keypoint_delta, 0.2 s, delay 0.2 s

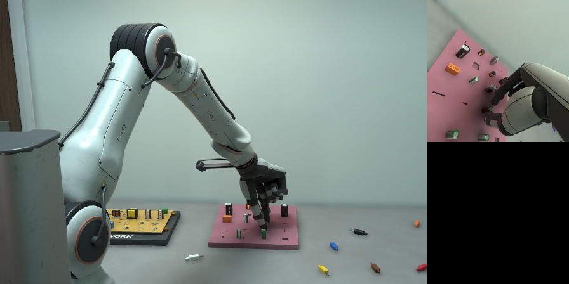R 136 537 1358, 25 96 -9, 41 -2 91, 5, tips 30 45 177, 30 86 178, 8 57 91, -14 53 83, -30 54 77. Base. Camera 593, -1 23 97, 100 3 0

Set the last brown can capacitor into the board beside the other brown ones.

R499512500499499496503499504t500499500i500500500m500500500r499500500l501500500 B500500500
